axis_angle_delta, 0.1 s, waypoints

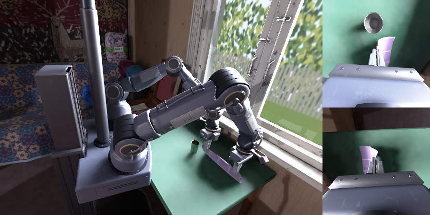R 543 -269 86, 0 0 -100, -98 -21 0, 2. L 504 -87 86, 0 0 -100, 98 21 0, 2. Base. Camera -11 -650 669, 33 83 -45, 94 -34 6

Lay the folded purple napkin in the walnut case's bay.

right position: 0.3 0.2 1.0; rotation: 0.17 -0.87 -0.46 3.8; gripper: 0.5
left position: 0.1 0.2 1.0; rotation: 0.03 0.02 -1.00 1.3; gripper: 0.0
base: 0.0 0.0 0.0
